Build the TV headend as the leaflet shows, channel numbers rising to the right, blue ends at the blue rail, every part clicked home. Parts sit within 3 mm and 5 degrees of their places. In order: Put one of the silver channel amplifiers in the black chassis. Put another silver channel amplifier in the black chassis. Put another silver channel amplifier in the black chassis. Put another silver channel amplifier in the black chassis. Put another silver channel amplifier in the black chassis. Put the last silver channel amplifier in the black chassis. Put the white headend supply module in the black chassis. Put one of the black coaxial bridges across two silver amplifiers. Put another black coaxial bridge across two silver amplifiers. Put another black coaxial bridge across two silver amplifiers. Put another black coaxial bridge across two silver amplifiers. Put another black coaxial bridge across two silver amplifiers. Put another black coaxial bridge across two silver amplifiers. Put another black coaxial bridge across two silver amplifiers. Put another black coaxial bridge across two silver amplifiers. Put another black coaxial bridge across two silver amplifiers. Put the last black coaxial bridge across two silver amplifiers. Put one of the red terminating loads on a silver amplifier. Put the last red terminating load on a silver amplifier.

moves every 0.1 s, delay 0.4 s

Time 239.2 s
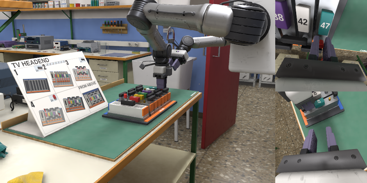C514 R546561614448564444427500568026e651522649 L531581582500600500547500588013e507493516

L500499500
hold
hold
hold
R500500500500500500534 L500498500500500500527
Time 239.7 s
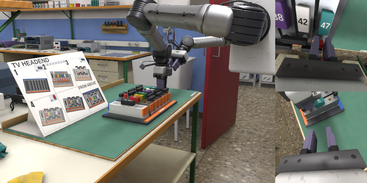C514 R546561615448564444427500568026e651523649 L531581582499600501547500588013e507493516

hold
hold
hold
hold
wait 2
L500501500
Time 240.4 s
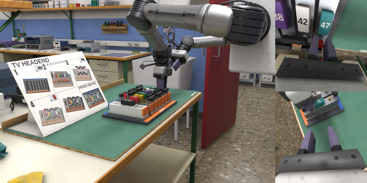C514 R546561614448564444427500568034e651522649 L531581582499600501547500588016e507493516

L500500500
L500495499
L500489497
L500479489
L501472480
L501470468e490467476
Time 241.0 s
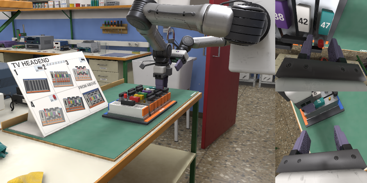C514 R546561614448564444427500568060e651522649 L531580582499600500547500588040e507492516

L502473460
L502476455
L503478453
L503481454
L502483457
